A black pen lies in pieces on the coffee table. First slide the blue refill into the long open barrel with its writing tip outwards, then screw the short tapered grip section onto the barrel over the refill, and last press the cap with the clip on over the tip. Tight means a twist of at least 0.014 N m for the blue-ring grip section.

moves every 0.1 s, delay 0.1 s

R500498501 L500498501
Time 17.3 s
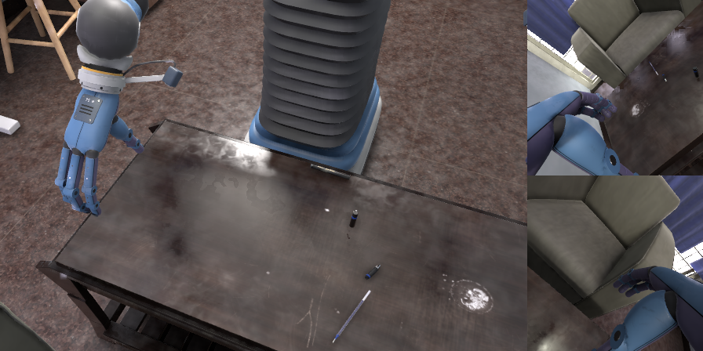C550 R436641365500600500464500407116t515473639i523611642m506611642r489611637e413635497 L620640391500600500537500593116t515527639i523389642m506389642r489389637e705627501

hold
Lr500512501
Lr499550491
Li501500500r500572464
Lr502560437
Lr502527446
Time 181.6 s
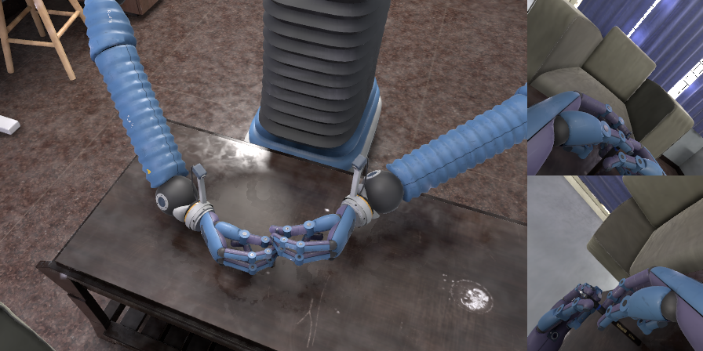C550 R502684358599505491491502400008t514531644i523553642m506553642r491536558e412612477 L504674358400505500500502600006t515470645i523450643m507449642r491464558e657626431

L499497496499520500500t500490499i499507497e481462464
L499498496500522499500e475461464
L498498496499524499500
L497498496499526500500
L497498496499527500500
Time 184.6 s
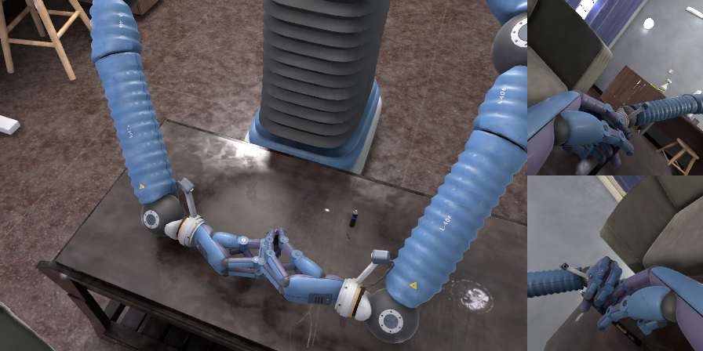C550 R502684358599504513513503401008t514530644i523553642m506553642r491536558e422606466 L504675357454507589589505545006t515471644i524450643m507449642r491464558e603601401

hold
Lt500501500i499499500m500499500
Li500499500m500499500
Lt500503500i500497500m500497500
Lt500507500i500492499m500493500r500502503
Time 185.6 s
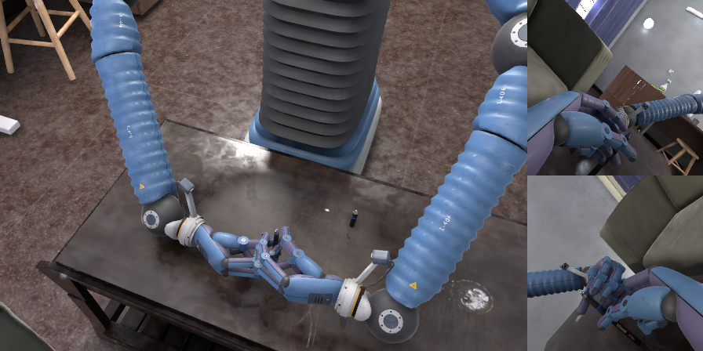C550 R502684358599504513513503401008t514531644i523553642m506553642r491536558e422606466 L504675357454507589589505545025t515479644i524439642m507439642r491468568e603601401

R499499501 L501497498r500500502
L503497495
R500500501 L507497491
L513499490
L522502496499500499500
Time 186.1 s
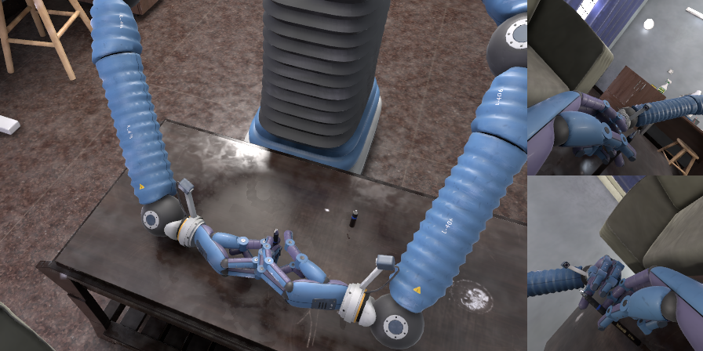C550 R502684358599504513513503401008t514531644i523553642m506553642r491536558e422607466 L506675354454507589589505545025t515479644i524439642m507439642r491468570e602602401

L531506505498499498500e520498499
L543511513497498497500e537492499
L551515519496498496500e546491501
L557517521496498496500e550493505
L557517522496498496500e547494507
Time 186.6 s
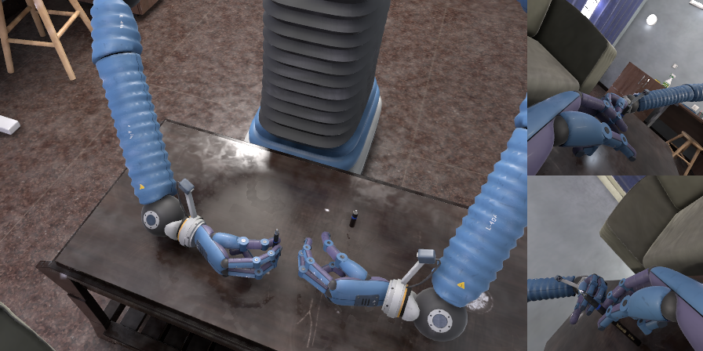C550 R502684358599504513513503401008t514531644i523553642m506553642r491536558e422607466 L526681358453514587588503548025t515479644i524439642m507439642r491468571e618598401

L556516521496498496500
L551514520496498496500
L540513519497499497500
L525510519498499498500
R499499501 L508506520
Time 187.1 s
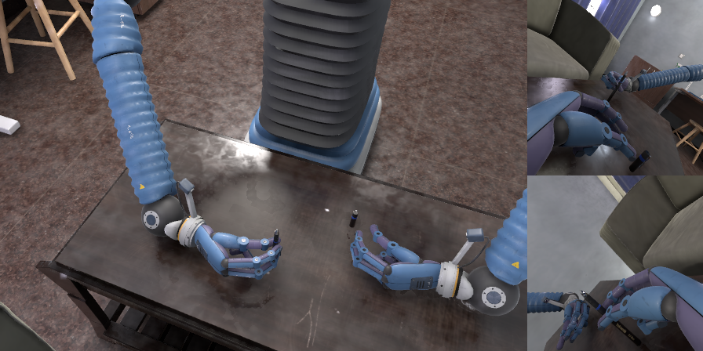C550 R502684358599504513513503401008t514531644i523553642m506553642r491536558e422607466 L551690369451522584586501550024t515479644i524439642m507439642r491468571e642593406

L497504520500500499500
L492502516
L494501510
L497499505
hold
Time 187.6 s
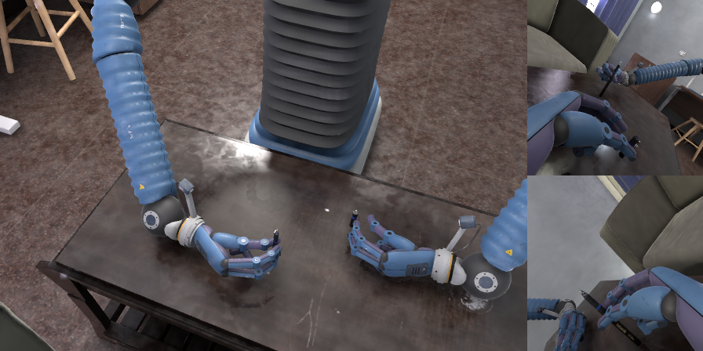C550 R502684358599504513513503401008t514531644i523553642m506553642r491536558e422607466 L550693376450522584586500551024t515479644i524439642m507439642r491468571e647593408

hold
R500499501
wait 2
L496500505
L493501509
L492502511
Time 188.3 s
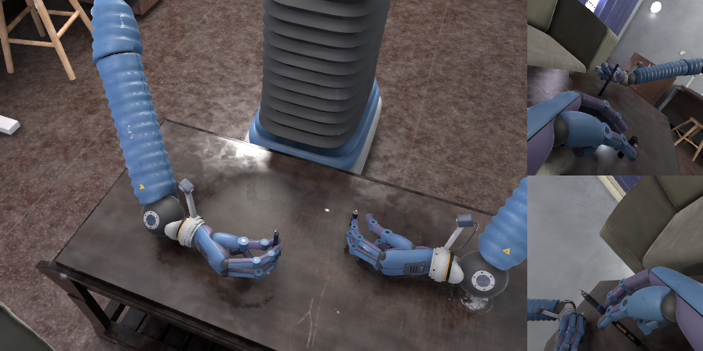C550 R502684358599504513513503401008t514531644i523553642m506553642r491536558e422607466 L549693377451522584586500551024t515479644i524439642m507439642r491468571e647593408

L493501511
L495500510
L496499507e495502498
Re507502496 L498499503
hold
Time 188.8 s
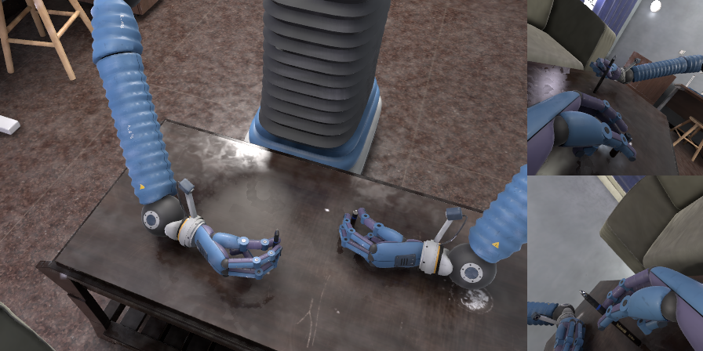C550 R502684358599504513513503401008t514531644i523553642m506553642r491536558e422607466 L546695382451522584586500551024t515479644i524439642m507439642r491468571e647593408

hold
hold
Lt500498500i500502500m500502500
L500498501t500495500i500505500m500505500
Lt500495500i500505500
Lt500495500i500506500m500505500
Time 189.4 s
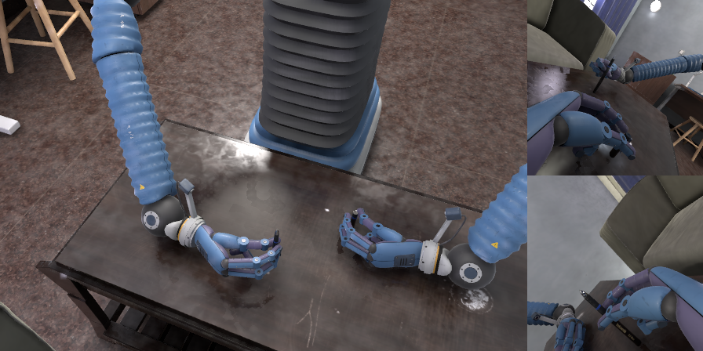C550 R502684358599504513513503401008t514531644i523553642m506553642r491536558e422606466 L546695382451522584586500551018t515475644i524443642m507442642r491468571e647593407

Lt500496500i500506500m500505500
Lt500496500i500506500m500505500
Lt500499500i499501500m499501500
Lt500495500i499502499m499501499r500500499
Lt500492500i499503498m499502498r500500496
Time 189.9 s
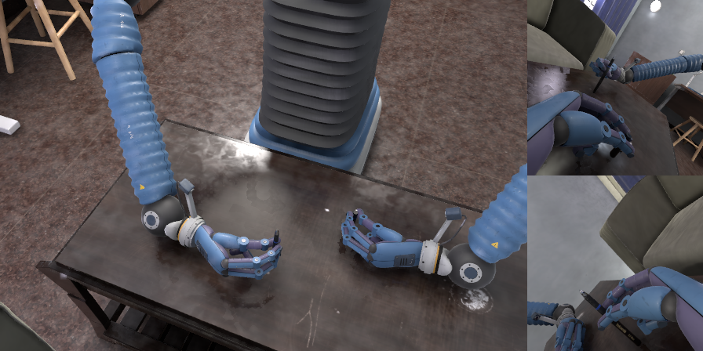C550 R502684358599504513513503401008t514531644i523553642m506553642r491536558e422606466 L546695382450522584586500551012t515473644i524447643m506446643r491468570e647593407

hold
Lm500503499r500500496
Lt501493500r500499496
Rt499512499i499493497m500494498 Li499504499
Lr500499497
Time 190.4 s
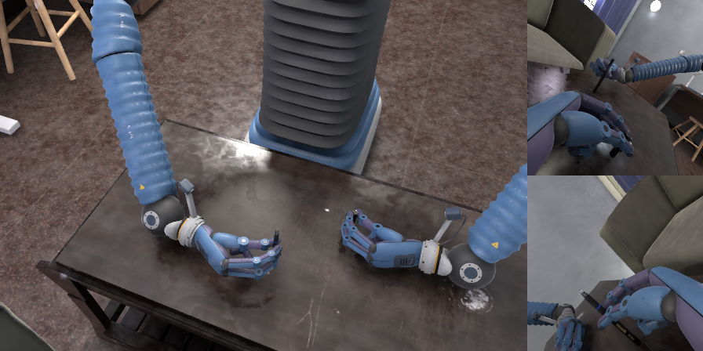C550 R502684358599504513513503401008t514531644i523553642m506553642r491536558e422606466 L546695382450522584586500551010t515472644i524448642m506447642r491468564e647593407

L500496501r500499497
L500492501
L499486500i499504498r500499498
L498479500499499500500
L493475497499495500500
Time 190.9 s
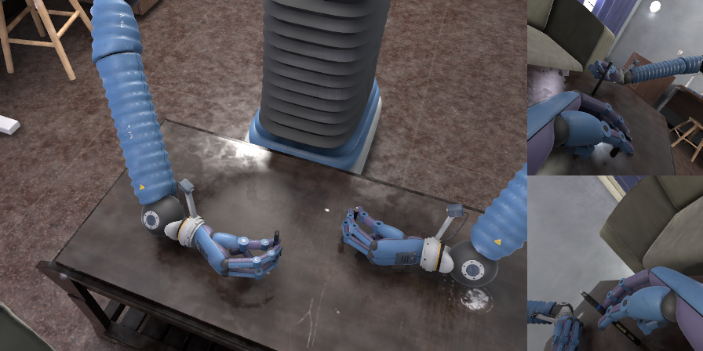C550 R502684358599504513513503401007t513531644i524553642m506553642r491536558e422606466 L546691382450522584586500551010t515472644i524448643m506447642r491466560e648591407

L485472493500490500500
L475471488501483500500
L467467484500477500500
Rt501511500 L461464481500473500500
L458462480500471500500
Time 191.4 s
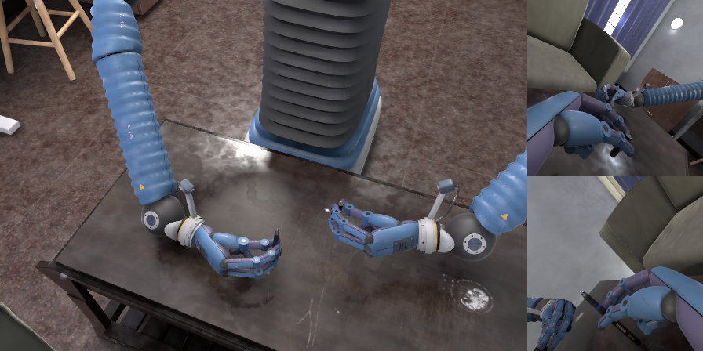C550 R502684358599504513513503401007t513531644i524553642m506553642r491536558e422606466 L534676374430523567569500572010t515472644i524448642m506447642r491466560e658585410

L462467483500474500500
L471474488500480500500e510520513
R499499501 L478480491500485500500e505521511
L479482492500486500500e503528513
L480484493500487501500
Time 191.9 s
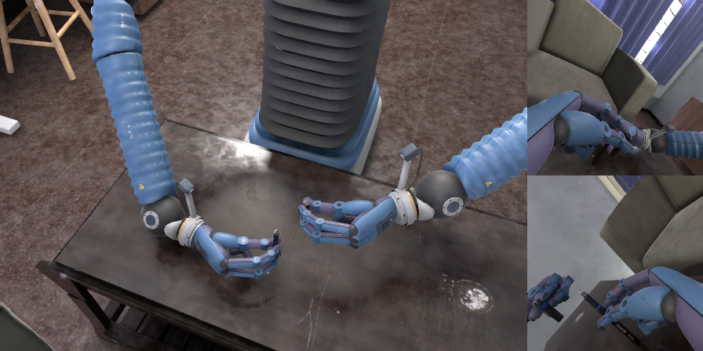C550 R502684358599504513513503401008t514531644i524553642m506553642r491536558e423606466 L516663365410523537538500592010t515472644i524448642m506447642r491466560e666591417

L485487495500490501500
R500499501 L488489496500492500500
L489490497500493500500
L489491498500494500500
L490491498499494501500
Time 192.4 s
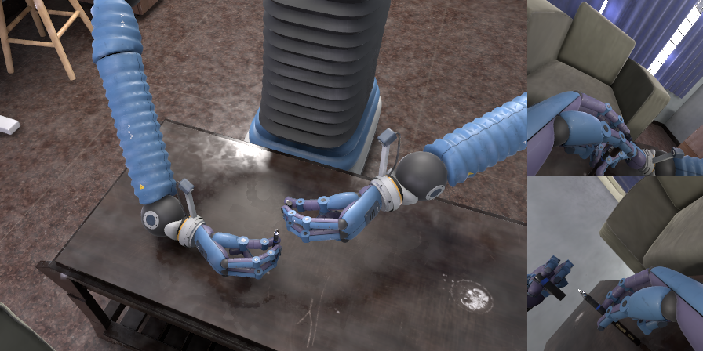C550 R502684358599504513513503401008t514531644i524553642m506553642r491536558e423606466 L509657361405523523523500597010t515472644i524448642m506447642r491466560e668611427

L490489497499493501500
L491492497500493501500
L492496496500493500500
L493500496500494500500
R500499501 L495504498
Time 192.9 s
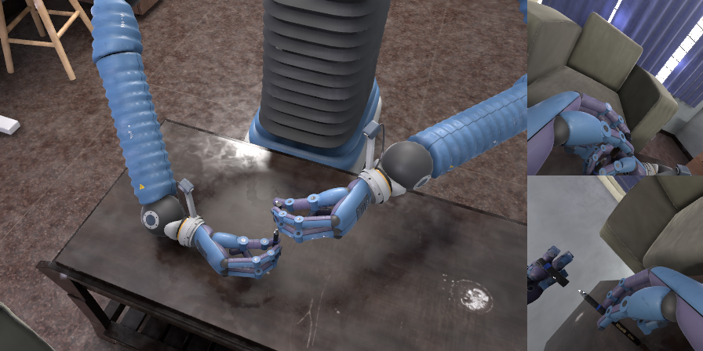C550 R502684358599504513513503401008t514531644i524553642m506553642r491536558e423606466 L504655359403523512513500599010t515472644i524448642m506447642r491466560e659639445

L498504499
hold
hold
hold
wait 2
L498498502
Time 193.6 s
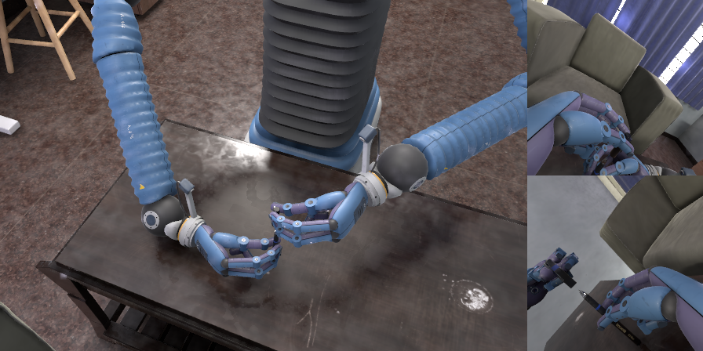C550 R502684358599504513513503401008t514531644i524553642m506553642r491536558e423606466 L504657358403523510511500599010t515472644i524448642m506447642r491466560e656644448

hold
hold
hold
L500500501
L502501500499500499500t500493500r500499499
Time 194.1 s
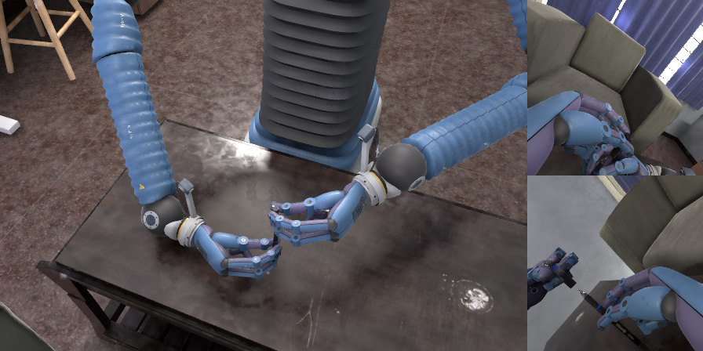C550 R502684358599504513513503401008t514531644i524553642m506553642r491536558e423606466 L503657358403523511511500599010t515472644i524448642m506447642r491466560e656644448

L503501500499500498500
L502501500499500498500
L501504500
L500506500
L499510501
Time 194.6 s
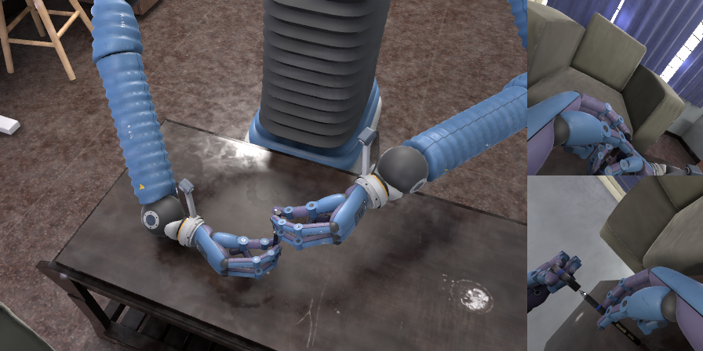C550 R502684358599504513513503401008t514531644i524553642m506553642r491536558e423606466 L505659358404525510511501599010t514472644i524448642m506447642r491465559e656643448

L499514502
L499516502
L500515501
L499512501
L499508501
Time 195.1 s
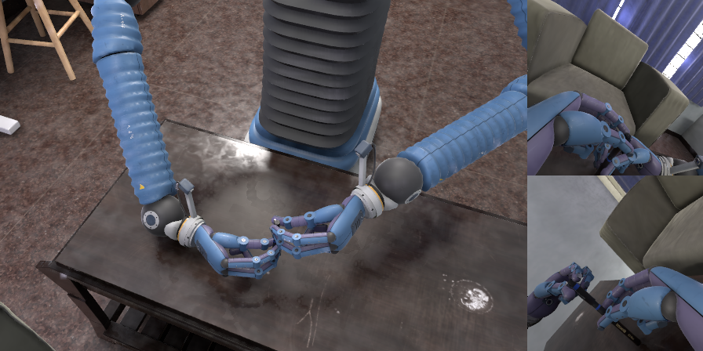C550 R502684358599504513513503401007t514531644i524553642m506553642r491536558e423606466 L504668358404525510511501599010t514472644i524448642m506447642r491465559e656643448

L499503501
hold
hold
hold
Lt500497500i500502499m500502499
Lt501500500i500500501m500501500
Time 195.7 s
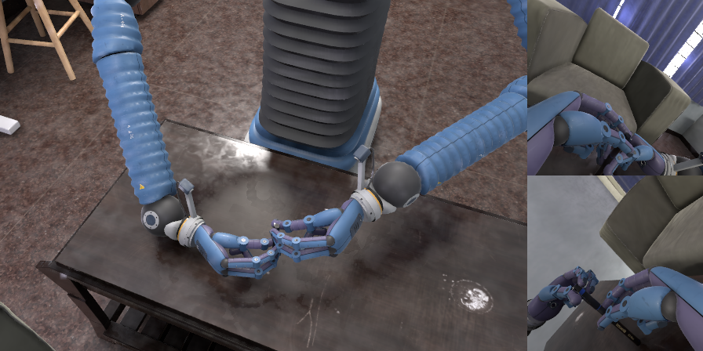C550 R502684358599504513513503401007t514531644i524553642m506553642r491536558e423606466 L504670358404525510511501599010t514472644i524448642m506447642r491465559e656643447

Lt500501500i500499500m500499500
hold
Lt500501500i500499499m500498500
Lt500501500i500498500
Lt500505500i500496500m500496500
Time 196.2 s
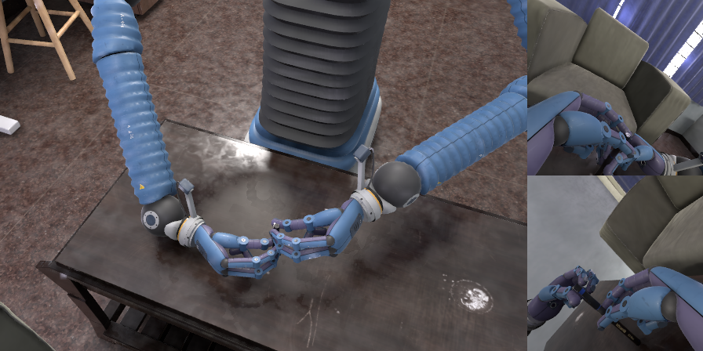C550 R502684358599504513513503401008t514531644i524553642m506553642r491536558e423606466 L504669358404525510511501599013t514474644i524446642m506445643r491465559e656643447

Lt500504500i500496500m500496500r500500501
Lt500502500i500496500m500496500r500502505
Lr500503508
L500496501r500503508
L500492501r500501506
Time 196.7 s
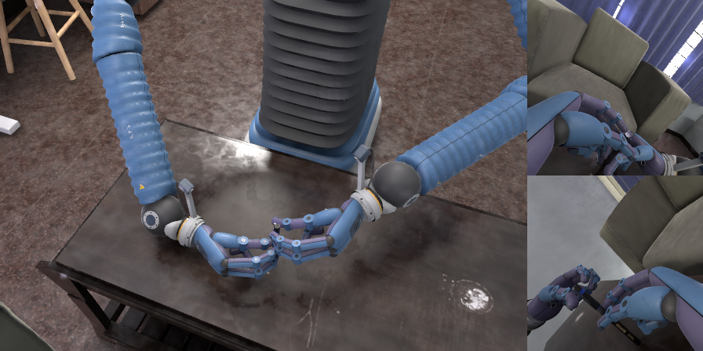C550 R502684358599504513513503401008t514531644i524553642m506553642r491536558e423606466 L504669358404525510511501599022t514477644i524441643m506440643r491468566e656643447

L500487501
Rt501512499i499494498m500493496 L500481501
L501480503500500503500r500500501
L501484506501500507500
L500492510502500512500
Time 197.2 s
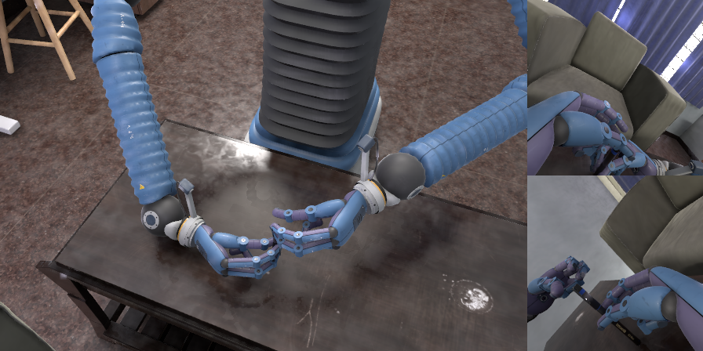C550 R502684358599504513513503401008t514531644i524553643m507553642r491536558e423606466 L505662358403522510511501599022t514477644i524440643m506440643r491468570e656643448

L500500513502500517500
L500504513502500517500e503492492
L500502509502500512500e499496495
L499502507501500507500e498498496
L500502503
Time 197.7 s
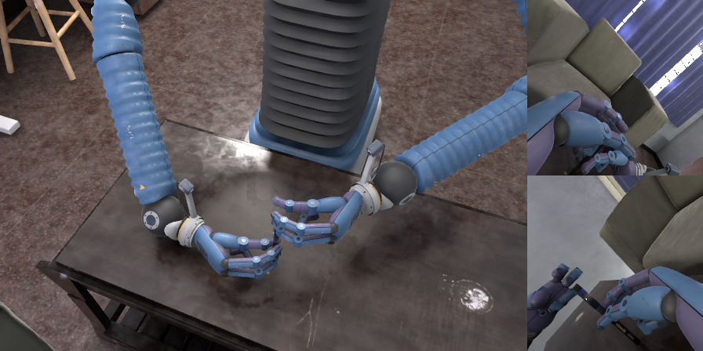C550 R502684358599504513513503401008t515531644i524553643m507553642r491536558e423606466 L505661363401498510510500599022t514477644i524440643m506440643r491468570e659641447

L500505502
L499504501
L499504501
L499505501m500500499
L500506501
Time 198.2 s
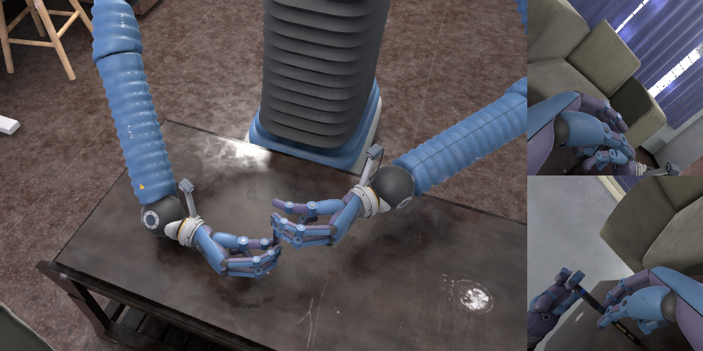C550 R502684358599504513513502401007t515531644i524553643m507553642r491536558e423606466 L504664364401496510510501599022t514477644i524440643m507439643r491468570e658640446

Lm499501499
hold
hold
L500505501
L500507501m498502500
L500506501502500499500m498502499
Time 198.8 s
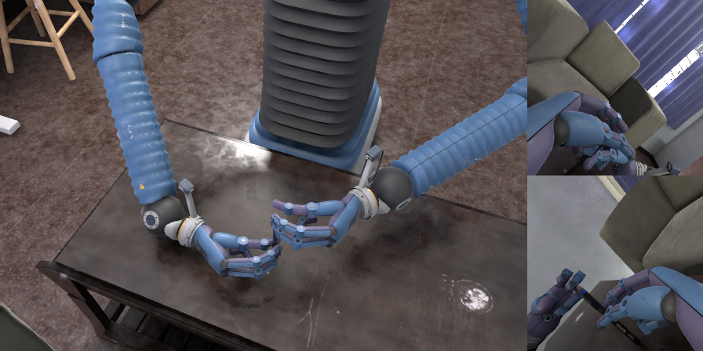C550 R502684358599504513513503401007t515531644i525553643m507553642r491536558e423606466 L504664363401496510510501599023t514477644i524440643m508439642r491468570e658640446

L500505501m497503499
L501500501
L501495502
L501492502
L500490499
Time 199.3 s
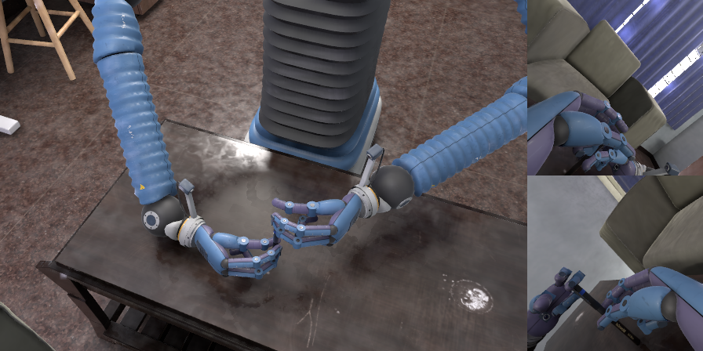C550 R502684358599504513513503401008t515531644i525553643m507553642r491536558e423607466 L505663364401496510510500599022t514477644i524440643m505441642r491468570e658640446

L500492490
L499495482m501499500
L499501485
L499507494
L499514500
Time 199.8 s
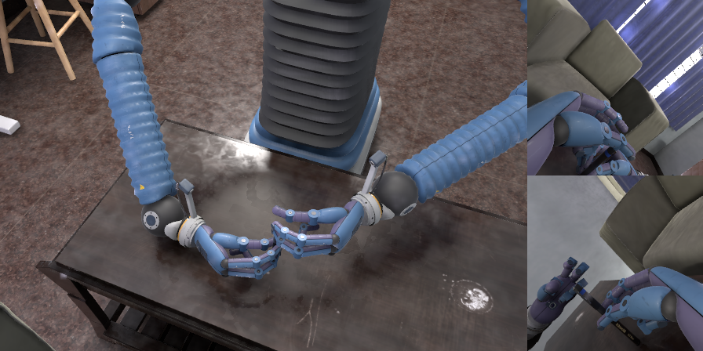C550 R502684358599504513513503401008t515531644i525553643m507553642r491536558e423606466 L505662358401496510510499599022t514477644i524440643m506441642r491468570e658637441

L499517502
L499515502
L499511501
L499505501
hold
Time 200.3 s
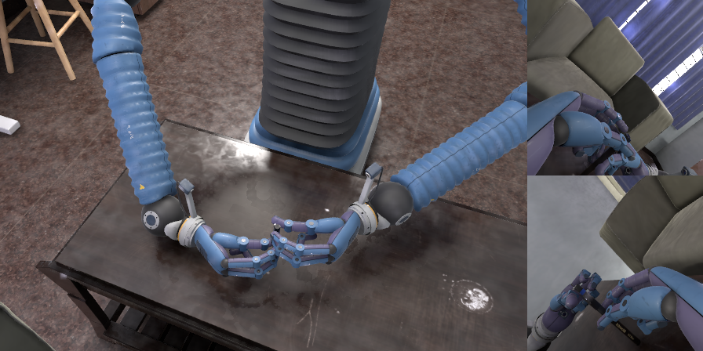C550 R502684358599504513513503401008t515531644i525553643m507553642r491536558e423606466 L504670358401496510510499599022t514477644i524440643m506441642r491468570e655637441

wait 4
L500499501
hold
hold
L500498500
hold
L500498501
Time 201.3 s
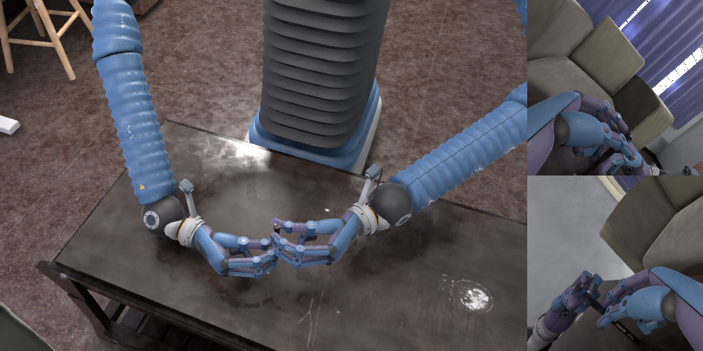C550 R502684358599504513513503401008t515531644i525553643m507553642r491536558e423606466 L504671358401496510510499599022t514477644i524440643m506441642r491468570e655637440

Lt501497500i500504500m501503501
Lt501495500i500506500m501504501
Li500506500m500505500
Lt500495500i500506500m500506500
Lt500496500i500506500m500506500
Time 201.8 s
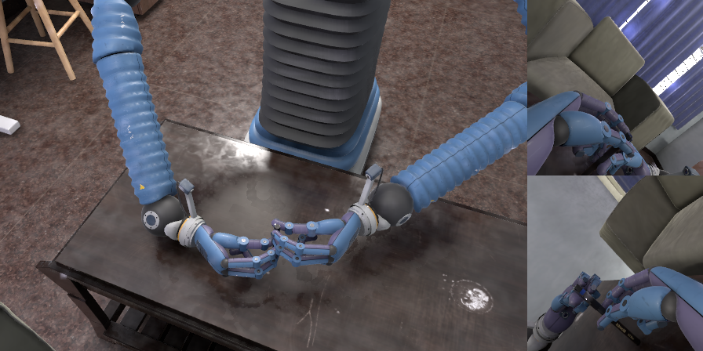C550 R502684358599504513513503401008t515531644i525553643m507553642r491536558e423606466 L504671358401496510510499599013t515473644i524446643m506445642r491468570e655637440

Lt499500500i499502499m500501499
Lt500495500i499503498m500501498r500500499
Rt502512499i498493497m499494497 Lt501492500m499502498r500500496
hold
Li499504499m500503499r500500496
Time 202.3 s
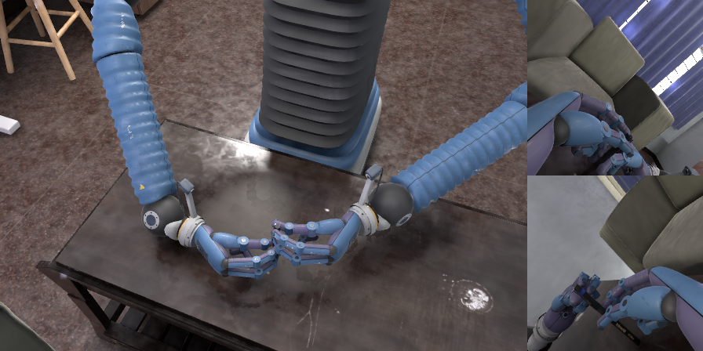C550 R502684358599504513513503401008t515530644i524553643m506553642r491536558e423606466 L504671358401496510510499599010t515472644i524447643m506447642r491468568e655637440

Li499505498r500499496
hold
Lr500499497
Lr500499497
L500496501
L500495501r500499498
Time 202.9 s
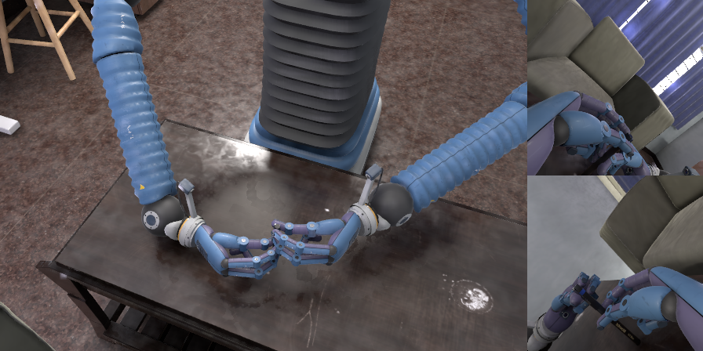C550 R502684358599504513513503401008t515531644i524553643m506553642r491536558e423606466 L504671358401496510510499599010t515472644i525448643m507447642r491467562e655637440

Rt500512499 L500495501499500500500
hold
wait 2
L500498501
hold
hold
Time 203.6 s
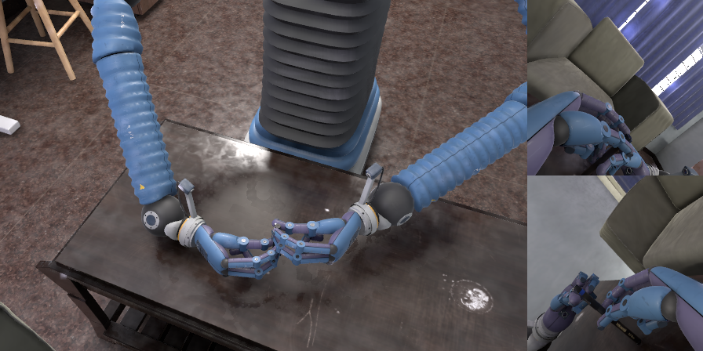C550 R502684358599504513513503401007t515531644i524553643m506553642r491536558e423606466 L505670358401496510510500599010t514472644i525448642m507447642r491466560e656637441

hold
Lt502496500i499502499m500502499
Lt500499500i500501500m500501500
Lt500501500i500499500m500499500
hold
Lt500501500i500499499m500499499
Lt500501500i500499500m500498500
Lt500505500i500496500m500496500
Lt501507500i500491500m500493500r500502504
Lt501505500i499493500r500502507
Lt501502500r500501507
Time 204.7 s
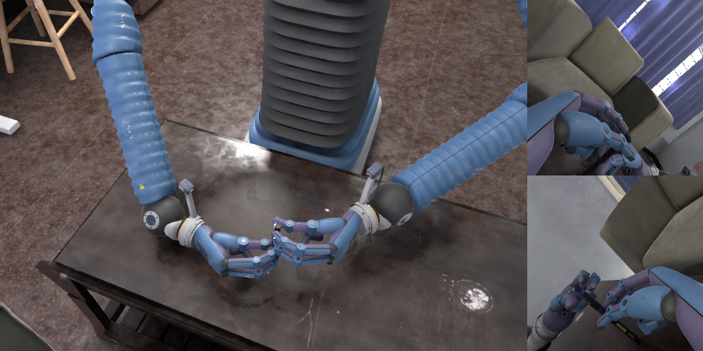C550 R502684358599504513513503401007t515531644i524553643m506553642r491536558e423606466 L505670358401496510510500599024t514479644i525440642m507440642r491467562e656637441

L501498501r500501506
L504498500
L510497499
L518496498r500500501
Rt499511500m500493497 L525493497
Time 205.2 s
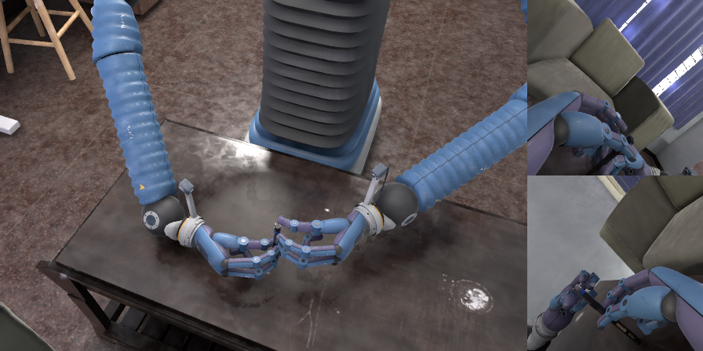C550 R502684358599504513513503401007t515531644i524553643m506553642r491536558e423606466 L508670357401496510510500599026t515479644i524438642m507438642r491469570e657636440

L531486494
R500497501 L538478490
R500493501 L546470486
R499488501 L553465484
R499483501500500502500 L555463484
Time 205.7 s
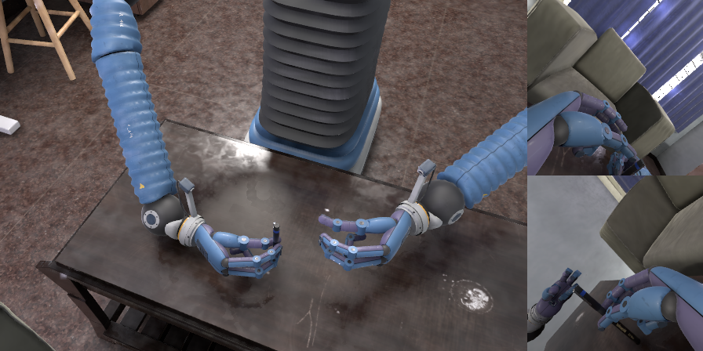C550 R502683358599504513513503401007t513531644i524552642m506553642r491536558e422606466 L528660352401496510510500599026t515479644i524438642m507438642r491469570e671624439

R499483501499500505500t502512499 L554465484
R499489501498500512500 L550467486
R501496501497500519500 L543472487
R501498501497500524500 L530479491
R501500501497499527500 L517487495
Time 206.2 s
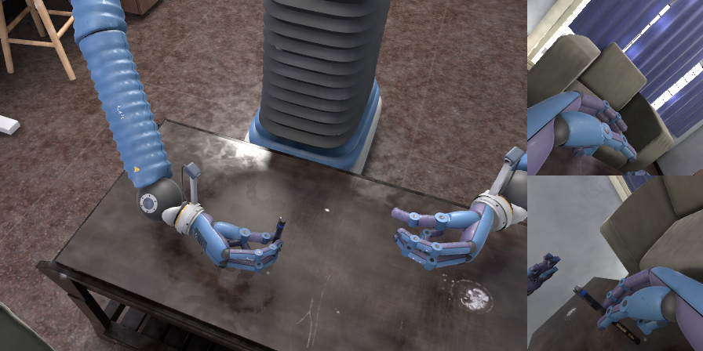C550 R502680358596524512512502401007t514531644i524552642m506553642r491536558e415595465 L554644344401497510510500599026t515479644i524438642m507438642r491469570e688602440

R502500501496499529500 L507493499
R503501501496500530500
R503501502496500530500
R504501501496499529500
R505502501496499529500
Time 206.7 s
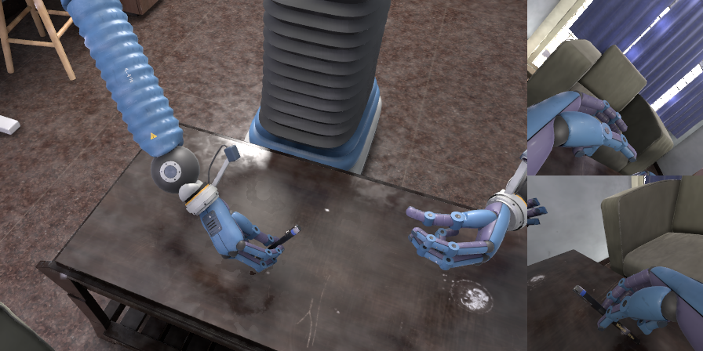C550 R502684358571570509511502401007t514531644i524552642m506553642r491536558e413573460 L557643343401496510510500599026t515479644i524438642m507438642r491469570e690598440

R505503502496500530500 L500498501
R505503502496500530500 L500498501
R506503501496500529500
R506504501497500529500e561466473
R505505502497500528500e556479478
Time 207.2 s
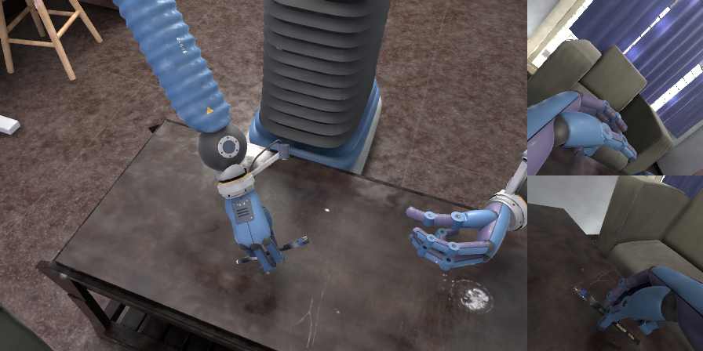C550 R503688358527596503511500401007t514531644i524552642m506553642r491536558e430550449 L557643343401496510510500599026t515479644i524438642m507438642r491469570e690598440

R504507502497500524500e546491484
R504509502498500518500t503512500e532505489
R503514502499500511500e515520494 L499497501
R502517502e502529498
R500515501e496528501
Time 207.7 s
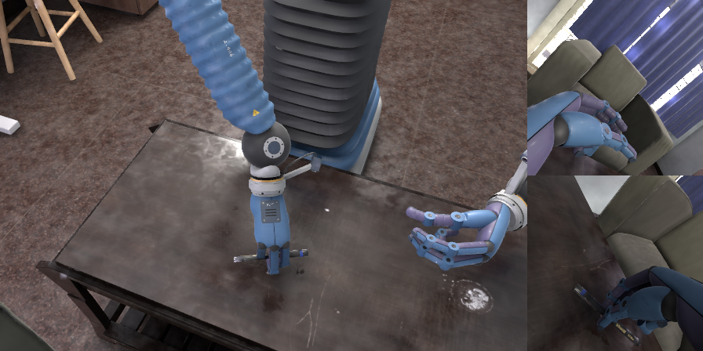C550 R502694358495600499511500401007t515531645i524552642m506553642r491536558e446547443 L557643343401496510510500599026t515479644i524438642m507438642r491469570e690598440

R500508500e498520501
R500503501e501512500
Re503507499
R500499501500500500500
L500498501
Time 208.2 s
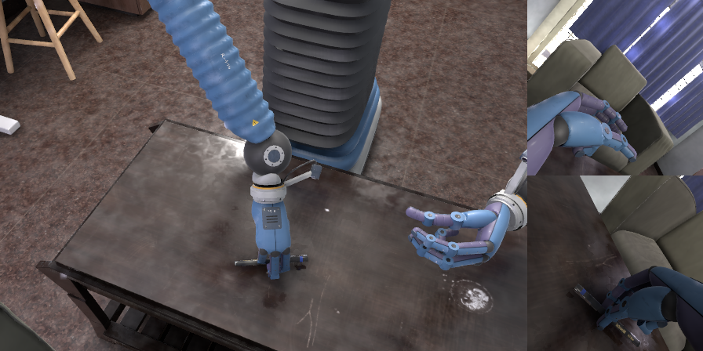C550 R503698358495600499511500401007t515531645i524552642m506553642r491536558e444554443 L557643343401496510510500599026t515479644i524438642m507438642r491469570e690598440

Rt500512499
R499500502e500508500
R498503502e496513502
R498503502e498513501 L499498501
R499500501
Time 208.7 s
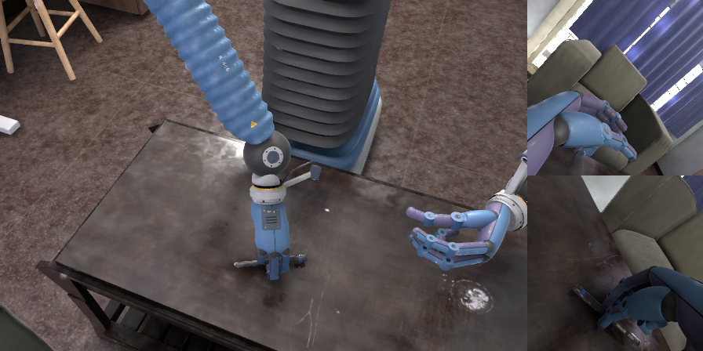C550 R502699358495600499511500401007t514530645i524552642m506553642r491536558e442556444 L557643343401496510510500599026t515479644i524438642m507438642r491469570e690598440

hold
hold
Rt501508500i499496499m500496498
Rt500502500i500499500m500499500
Rt500499500i500501500m500501500
hold
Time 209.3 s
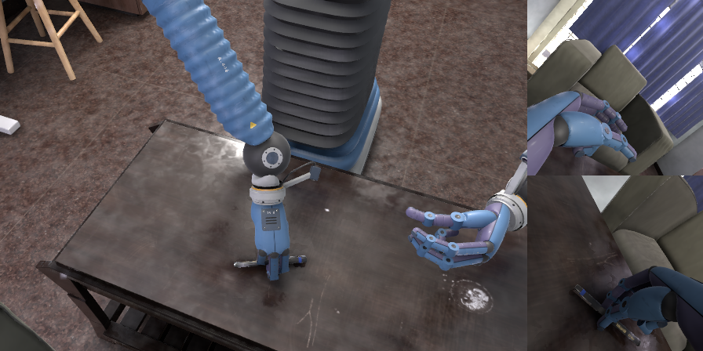C550 R502699358495600499511500401008t514530645i524553643m506553643r491536558e442557444 L557643343401496510510500599026t515479644i524438642m507438642r491469570e690598440

Rt500499500i500501499m500501499
Rt500499500
Rt500496501i500504500m500504500
Rt500491500i500508500m500507500r500498504
Rt501493500r500497508
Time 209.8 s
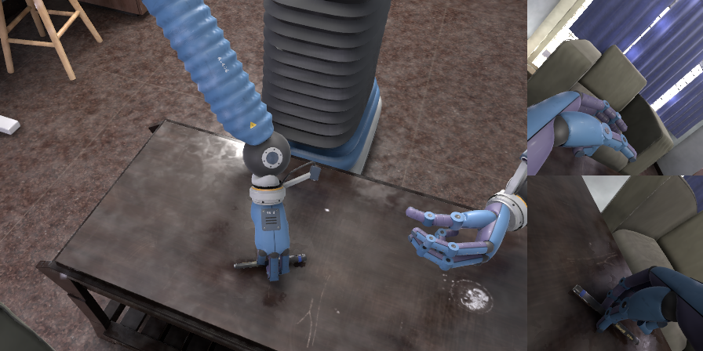C550 R502699358495600499511500401014t514527645i524555642m506556642r491536558e442557444 L557643343401496510510500599026t515479644i524438642m507438642r491469570e690598440

Rt501497499r500496508
R500497501r500499507
R500494501r500499504e500503500
R499488501i499500500r500500503e493503503
R499478501e485501506
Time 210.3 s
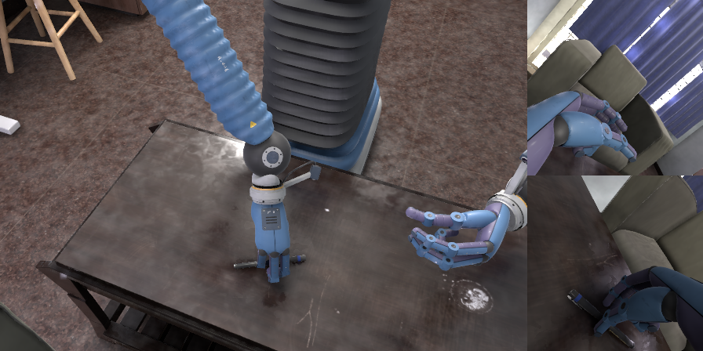C550 R502699358495600499511500401026t515522644i524562642m506562642r491532569e441557444 L557643343401496510510500599026t515479644i524438642m507438642r491469570e690598440

R499467501e478499509
R500459502e472501512
R499455501e468506515
R499455501e472507514
R500461502e478507512
